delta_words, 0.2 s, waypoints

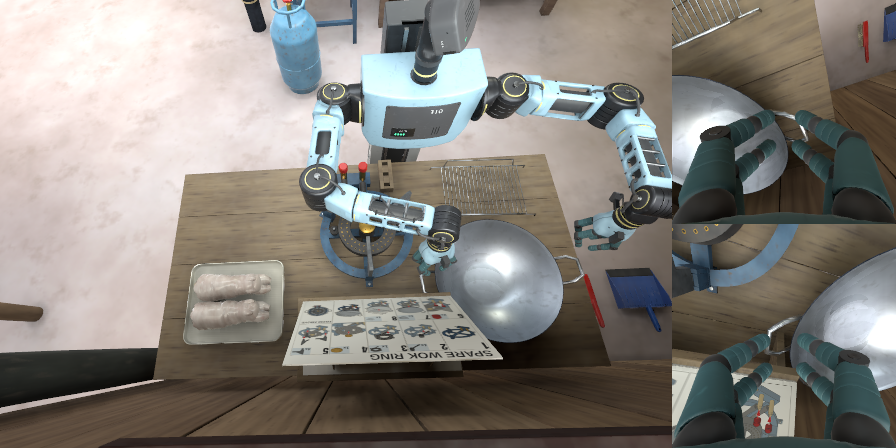R 225 884 205, 8 98 -18, 95 -2 30, 27, tips 18 -22 131, 19 22 131, -19 22 131, -19 -21 131. L 661 882 268, -4 100 -8, 95 1 -32, 20, tips 18 19 129, 19 -17 129, -19 -16 129, -19 17 129. Base. Camera 1831, -5 93 35, 100 5 0

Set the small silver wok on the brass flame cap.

R left 16 down 30 near 33 tipaway 1 cw 11 tipleft 1 open 1t500500500i500500500m500500499r500499499 L right 15 down 11 near 49 tipaway 4 ccw 18 tipright 1 open 7t500503502i500495502m500494502r500506502 B500500500
